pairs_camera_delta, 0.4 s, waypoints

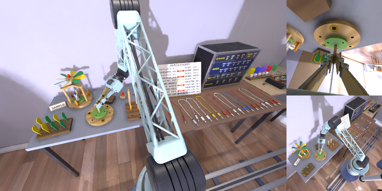R -348 71 863, -55 81 -20, 77 41 -49, 12. Base. Camera 722, 0 -77 -64

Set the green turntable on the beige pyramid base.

position x=+0 y=+0 z=+0 rotation rx=+0.1 ry=+0.0 rz=+0.0 grip=+30 | base forward=+0 left=+0 turn_left=+0.0
